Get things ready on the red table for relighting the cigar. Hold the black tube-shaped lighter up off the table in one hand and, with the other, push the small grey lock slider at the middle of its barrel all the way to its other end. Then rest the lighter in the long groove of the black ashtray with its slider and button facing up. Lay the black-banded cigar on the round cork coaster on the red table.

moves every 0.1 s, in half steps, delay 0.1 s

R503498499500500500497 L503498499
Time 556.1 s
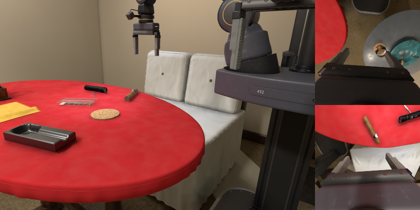C518 R487521487500600500421500561110e533409453 L543513324500600500579500439110e610414335

R497500501500504500500 L497498505502496501500
R491504503499510502489 L489498514505490503500
R480508506496518502500 L476498525509484504500
R470512509496526502492 L467496533514478504500
R462514511496530502500 L457496541517472504500
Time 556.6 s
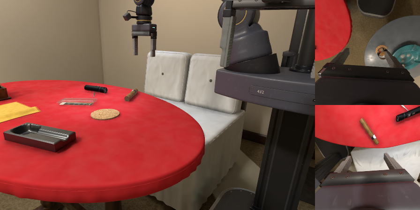C518 R481523488499600498431501573091e530411455 L536512330497600508587507451110e607415335

R460514510494534501492 L455496544518470505500
R459516509494536501500 L453496546519468503500
R459516509494536501491 L455494544519468503500
R457516511494536501500 L452494545521470501500
R457516511494536501492 L452494545521470501500
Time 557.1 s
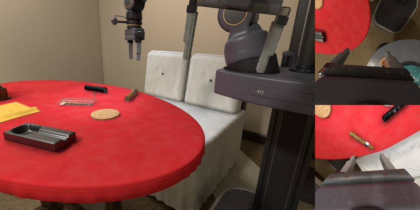C518 R471528491498600493456505590074e521418459 L524511341491597523596514477110e599420336

R457516511494534501500 L453494546522470500500
R457516511493534500492 L453494546523470498500
R459516512493536500500 L453494546523470498500
R459516512493536500500 L453494543521470497500
R459514509493534500500 L453494543522472495500
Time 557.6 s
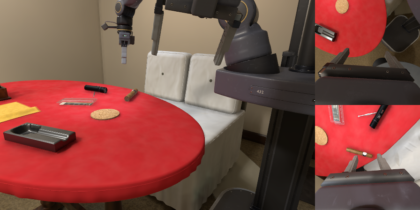C518 R459533494495599488488511599058e512427463 L511510353485591538599513508110e592425337

R457516511494534498500 L453494546525472495500
R457516511494534498500 L453494546525472495500
R457516511494536498497 L453492546523472494500
R457516511492536497500 L453492543524472492500
R457516511492534497500 L452492545524474492500
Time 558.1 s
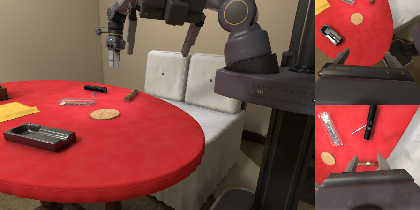C518 R446537496493598484521517596058e504438465 L497509365479582553594502535110e583433339

R460514510492532497500 L456494543524476492500
R466512509494530498500 L461494539523478491500
R474510507496524499500 L470494531517484492500
R482506505496516499500 L481494521512490496500
R491502503497508501500 L491496511507494497500
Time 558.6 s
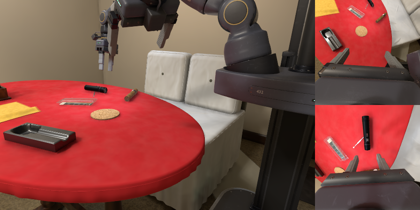C518 R437541498491598480544521587055e499447468 L487508375475574563586487550110e577440341

R497500501500504500500 L498498503503496499500
hold
hold
hold
L503498499
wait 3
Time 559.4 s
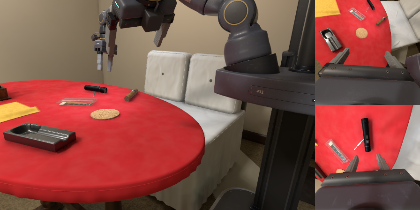C518 R437541498491598481546521586055e498448468 L486508375474573563585486551110e577441341

hold
R504496501 L504498501
R506494502 L504496501
L504496501
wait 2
R503500499500500500496
R502512497
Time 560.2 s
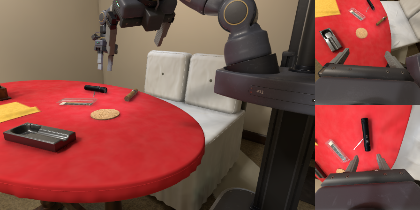C518 R437541499491598481546521586055e498448468 L487507375474573563585486551110e577440341

R502528494499498502486
R499548490
R498560489
R497562486
R499558487500498500500
